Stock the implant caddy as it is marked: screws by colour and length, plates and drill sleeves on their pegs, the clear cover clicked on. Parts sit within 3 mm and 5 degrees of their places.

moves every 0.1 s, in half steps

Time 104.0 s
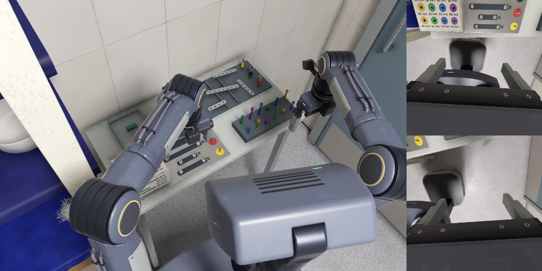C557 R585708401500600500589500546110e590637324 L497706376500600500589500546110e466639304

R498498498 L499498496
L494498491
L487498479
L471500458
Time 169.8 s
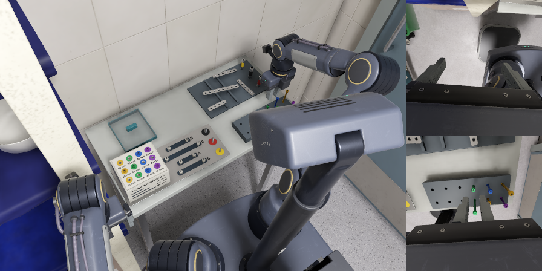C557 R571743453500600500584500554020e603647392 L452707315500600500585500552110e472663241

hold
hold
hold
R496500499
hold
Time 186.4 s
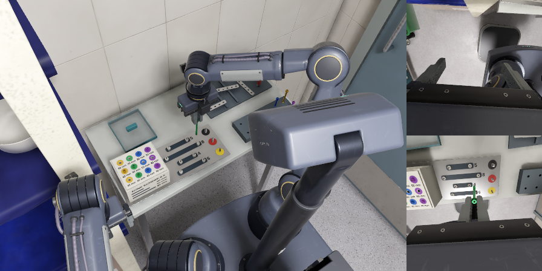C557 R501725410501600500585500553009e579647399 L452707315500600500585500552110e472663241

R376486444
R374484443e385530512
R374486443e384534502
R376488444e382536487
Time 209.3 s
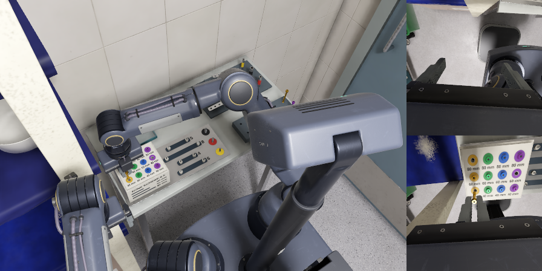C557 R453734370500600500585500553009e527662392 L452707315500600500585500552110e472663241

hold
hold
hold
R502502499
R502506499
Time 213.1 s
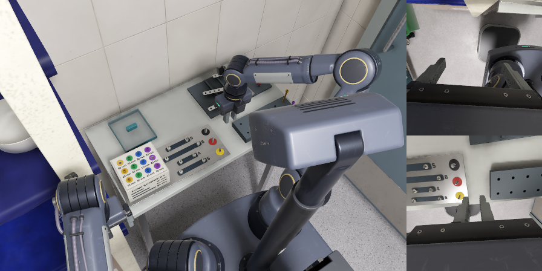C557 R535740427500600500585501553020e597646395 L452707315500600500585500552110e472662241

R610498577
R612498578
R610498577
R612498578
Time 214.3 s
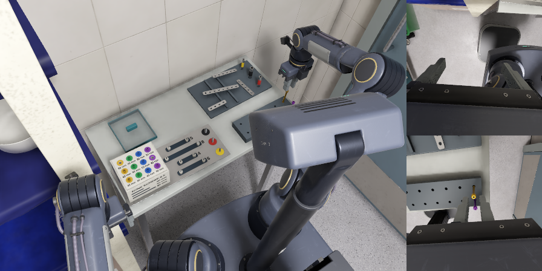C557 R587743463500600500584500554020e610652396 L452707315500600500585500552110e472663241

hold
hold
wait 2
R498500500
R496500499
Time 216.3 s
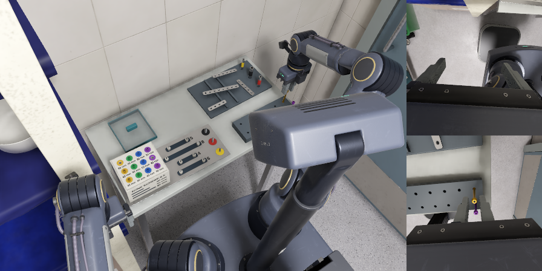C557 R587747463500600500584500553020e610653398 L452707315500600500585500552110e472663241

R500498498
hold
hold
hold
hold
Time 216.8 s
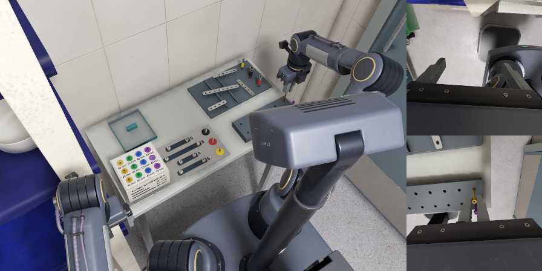C557 R587747463500600500584500553009e610653398 L452707315500600500585500552110e472663241

R500484498
R500466498
R499444498
R491436494
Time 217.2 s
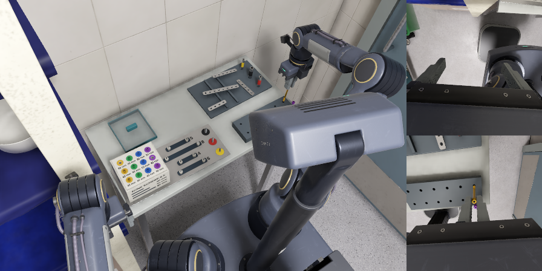C557 R587739463500600500585500553009e610651395 L452707315500600500585500552110e472663241

R468446481
R440464466
R412478449
R392484438
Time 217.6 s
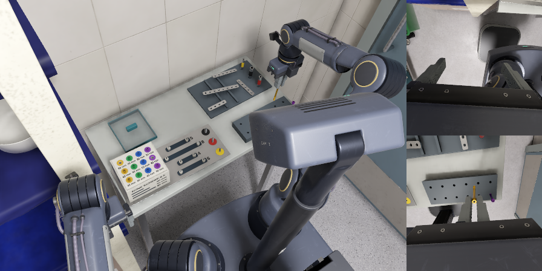C557 R573732455501600500584499553009e606647390 L452707315500600500585500552110e472663241

R385486434
R379488430500500502500e485496502
R379488430
R385488434
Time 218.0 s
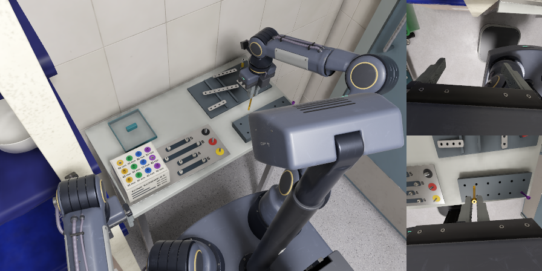C557 R548730441501600500585499553009e602645390 L452707315500600500585500552110e472663241

R382486435
R381486433
R383488433
R385488434
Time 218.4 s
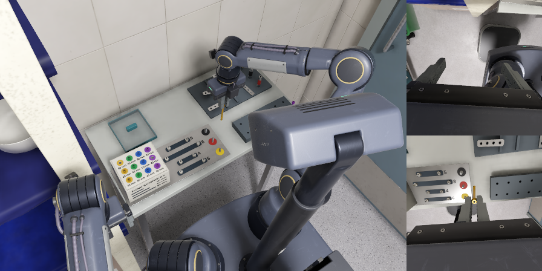C557 R523727427501600500584499553009e593647397 L452707315500600500585500552110e472663241

R383486433e430516540
R383486433e420520538
R385486434e412520529
R381486431500502502500e400520520
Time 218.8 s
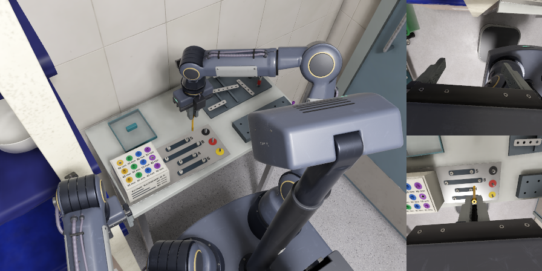C557 R498724414501600500585500553009e577650405 L452707315500600500585500552110e472663241

R381486431e394520510
R383488433e391524499
R385490434e387526488
R385490434e387530475
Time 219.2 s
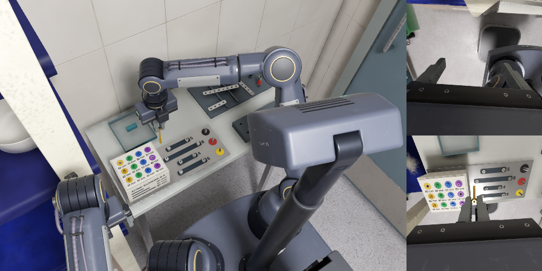C557 R472722400501600500585500553009e553656405 L452707315500600500585500552110e472663241

R385492434e385534465
R391496435e390540456
R403500442e401540452
R419504453e417538454
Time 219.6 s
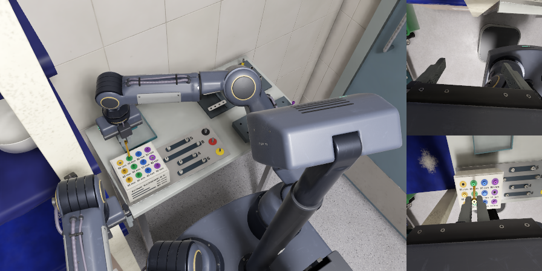C557 R450722387501600500585499553009e530664396 L452707315500600500585500552110e472663241

R450510471
R477514486
R493510496
hold
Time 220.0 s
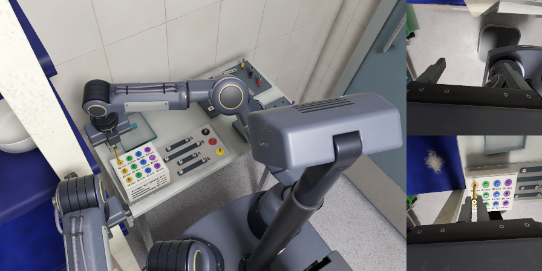C557 R444724384500600500585500553009e522668392 L452707315500600500585500552110e472663241

hold
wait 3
R506498501
R508498502
hold
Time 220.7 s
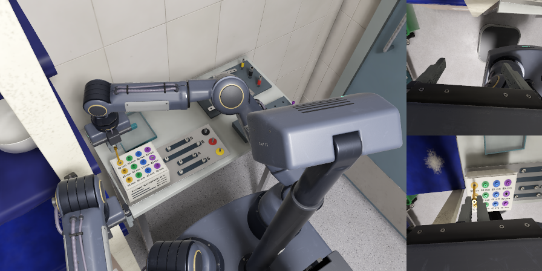C557 R445724384500600500585500553009e523667392 L452707315500600500585500552110e472663241

hold
hold
R502500499
R500504498
R500510500
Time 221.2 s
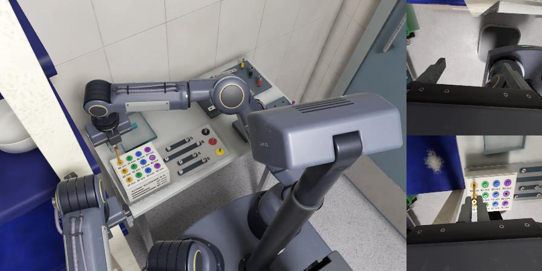C557 R445725384500600500585500553009e523667393 L452707315500600500585500552110e472663241

R502518500
R504532501
R504546499
R502562499
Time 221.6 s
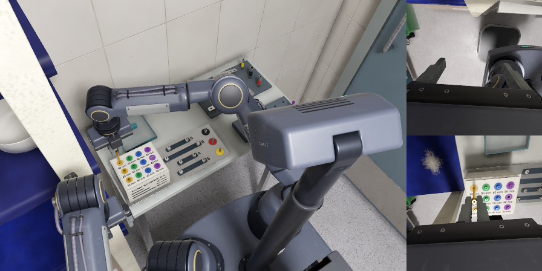C557 R445730385500600500585500553009e523669394 L452707315500600500585500552110e472663241

R502570499
R502562499
R502546499
R502530499
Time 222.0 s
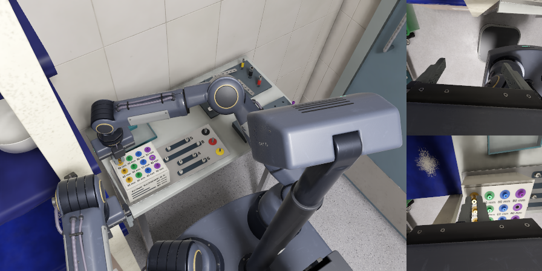C557 R445744384500600500585500553009e521672396 L452707315500600500585500552110e472663241

R504516499
Re499508506
R502500499
hold
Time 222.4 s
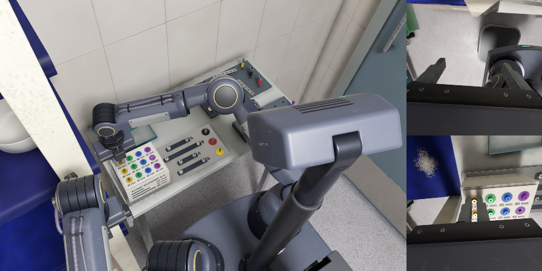C557 R445746384500600500585500553009e521674397 L452707315500600500585500552110e472663241

hold
R502500499500500500511
hold
hold
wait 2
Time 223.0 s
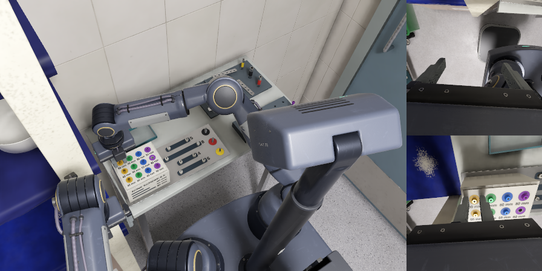C557 R445747384500600500585500553020e521674397 L452707315500600500585500552110e472663241

hold
R504490501
R506478501
R520470509
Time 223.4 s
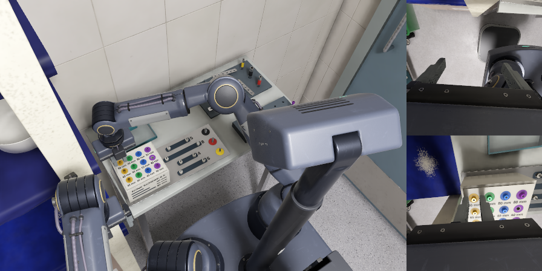C557 R445744385500600500585500553020e521673397 L452707315500600500585500552110e472663241

R548472521
R579482537
R605492549e593458548
R622500556e607458550
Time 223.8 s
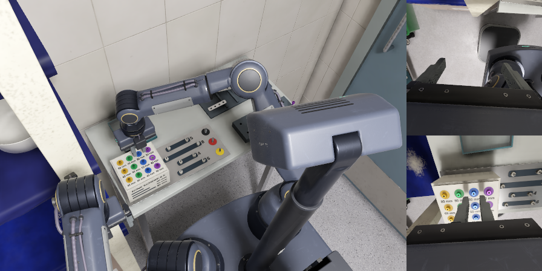C557 R463741393500600500585500553020e535665403 L452707315500600500585500552110e472663241

R628502557e614460539
R626502557e613464527
R627502559e616468515
R626500557e613470504
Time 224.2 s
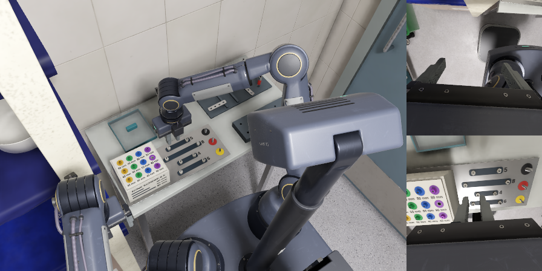C557 R489742405499600500585500553020e559657409 L452707315500600500585500552110e472663241

R627502559e613472494
R625502559e607476484
R624502558e600478474
R625502559500498498500e594478464
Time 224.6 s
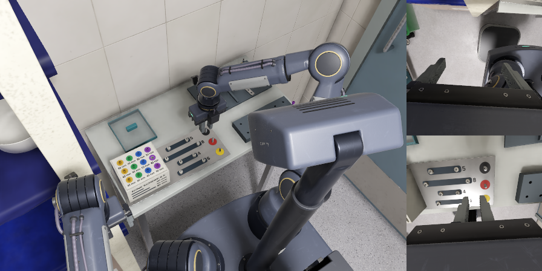C557 R515742418500600500585500553020e583652406 L452707315500600500585500552110e472663241

R624502556e583480457
R626502557
R624502558
R624502558
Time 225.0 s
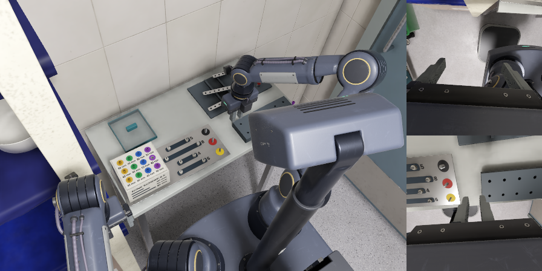C557 R541743430500600500585500553020e599647396 L452707315500600500585500552110e472663241

R627502559
R624502556
R622502558
R622502558
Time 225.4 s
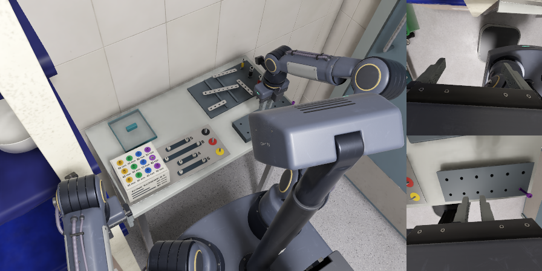C557 R567744442500600500585500553020e605645387 L452707315500600500585500552110e472663241

R625504559
R614504554e524512504
R598506545e524516512
R572512533
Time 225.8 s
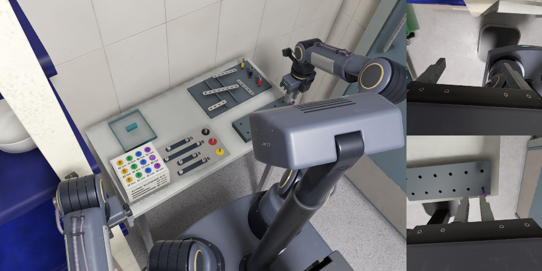C557 R590745452500600500585501553020e610647388 L452707315500600500585500552110e472663241

R541516519
R516514508
R506508501
hold
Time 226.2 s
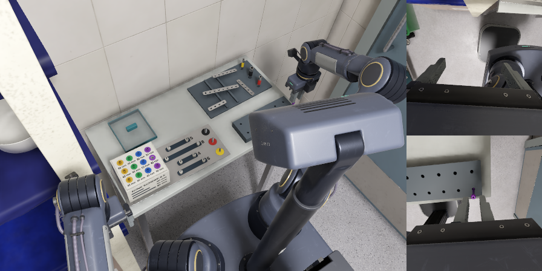C557 R593748454500600500585500553020e612649390 L452707315500600500585500552110e472663241

R500500498500498500500
hold
R499498498500500500500
hold
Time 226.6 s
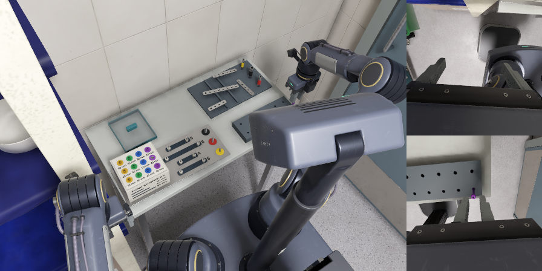C557 R593748454500600500584500554020e612649389 L452707315500600500585500552110e472663241

R500500500
R500506500
R500514498
R499516498
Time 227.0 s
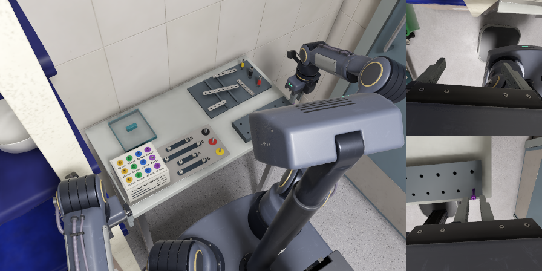C557 R593750454500600500584500554020e612649390 L452707315500600500585500552110e472663241

R500514498
R500512500
R500508498
hold
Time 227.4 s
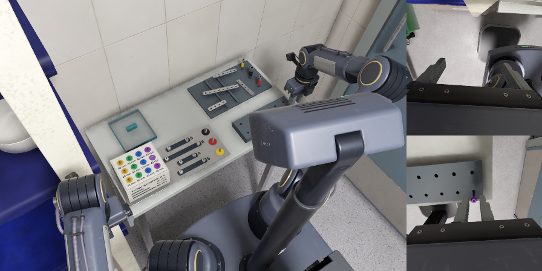C557 R593752454500600500584500554020e612650392 L452707315500600500585500552110e472663241

hold
R500498500500500500480
hold
R500500500
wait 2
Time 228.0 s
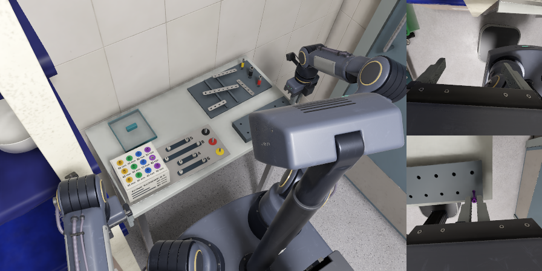C557 R593752454500600500584500554009e612650392 L452707315500600500585500552110e472663241

hold
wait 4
R497500497
hold
hold
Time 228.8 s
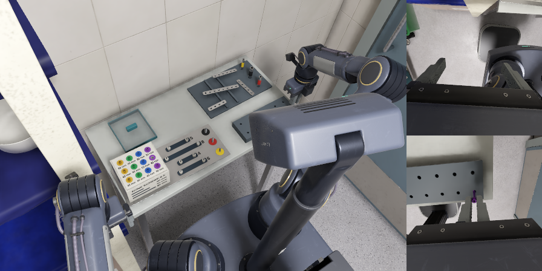C557 R593752454500600500584500554009e612650392 L452707315500600500585500552110e472663241

hold
R500484500
R498466500
R497444497
R489436493
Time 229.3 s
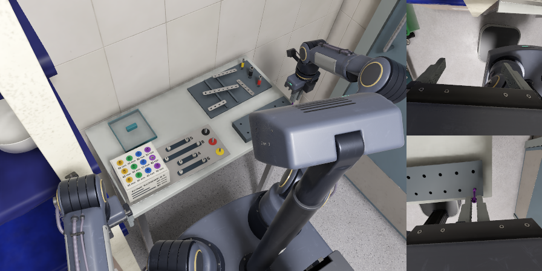C557 R592746454500600500584500554009e611648389 L452707315500600500585500552110e472663241

R464446479
R435464465
R406478449
R385484440
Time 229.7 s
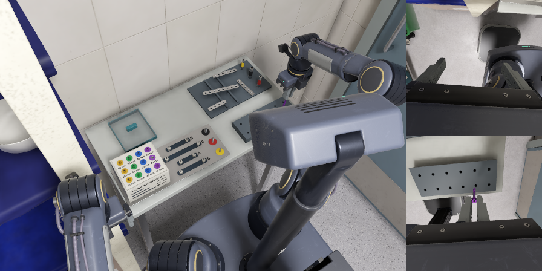C557 R580737447500600500584500554009e607644383 L452707315500600500585500552110e472663241

R378486434
R375488433
R378488434
R375488433e485510535
